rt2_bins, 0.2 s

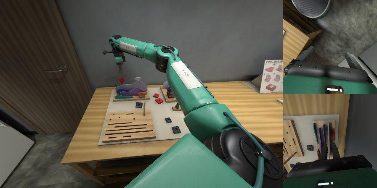R 789 -306 231, -1 0 -100, 93 -36 -1, 16. L 433 365 254, 0 0 -100, 0 100 0, 110. Base. Head -34 39. Camera 126 -47 564, 64 -44 -63, -57 -82 0

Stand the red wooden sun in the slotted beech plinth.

0 142 125 118 128 128 107 218 128 128 128 128 128 128 0 128 128 128 128 128
